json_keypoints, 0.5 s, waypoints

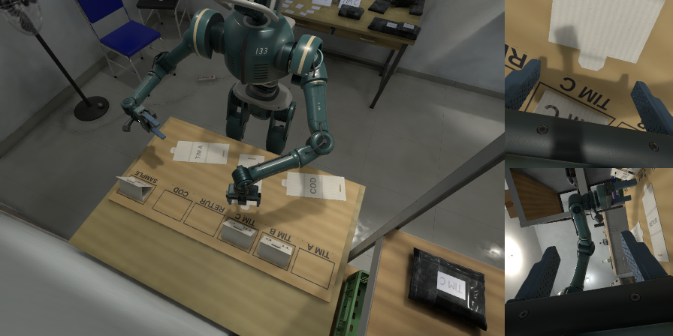R 437 -252 217, 27 96 0, 0 0 -100, 70. L 522 174 69, 0 -1 -100, -35 94 0, 104. Base. Camera 896 394 1050, -47 -23 -85, -43 90 0
{"right": {"points": [404.7, -367.9, 216.7, 437.3, -252.6, 262.3, 437.3, -252.3, 172.0]}, "left": {"points": [522.3, 175.0, 188.7, 500.5, 232.5, 68.5, 543.3, 116.3, 69.0]}, "base": [0.0, 0.0, 0.000]}

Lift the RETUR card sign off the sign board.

{"right": {"points": [404.4, -367.9, 217.0, 437.0, -252.6, 262.5, 437.0, -252.3, 172.3]}, "left": {"points": [521.8, 175.3, 181.0, 501.8, 233.6, 60.9, 541.3, 116.2, 61.2]}}
